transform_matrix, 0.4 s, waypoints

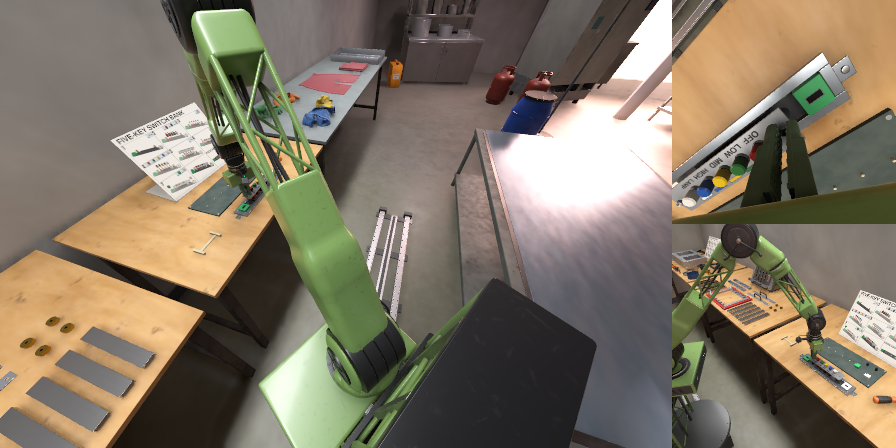R 804 -81 44, 0 0 -100, -10 99 0, 8. Base. Camera -1 141 676, 50 -46 -74, -68 -74 0
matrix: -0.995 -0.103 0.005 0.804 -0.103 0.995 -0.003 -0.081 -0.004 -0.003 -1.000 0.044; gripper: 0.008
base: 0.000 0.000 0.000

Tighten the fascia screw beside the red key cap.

matrix: -0.982 -0.189 0.003 0.805 -0.189 0.982 -0.001 -0.081 -0.003 -0.002 -1.000 0.045; gripper: 0.023
